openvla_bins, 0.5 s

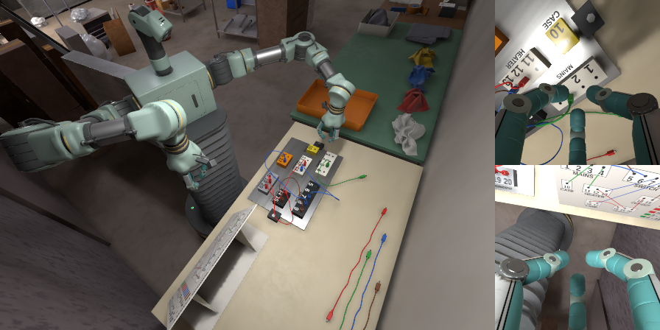R -157 41 671, 10 59 80, -81 52 -27, 23, tips 0 -19 146, 17 9 147, -17 10 147. L 372 -130 1018, 8 61 79, 71 -59 39, 23, tips 0 20 146, 17 -10 147, -17 -10 147. Base. Camera 947, -10 -59 -80

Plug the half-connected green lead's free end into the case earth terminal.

128 129 128 128 128 128 41 128 128 128 128 128 128 128 128 128 158 156 110 159 157 114 22 128 126 128 125 130 127 131 130 127 128 128 128
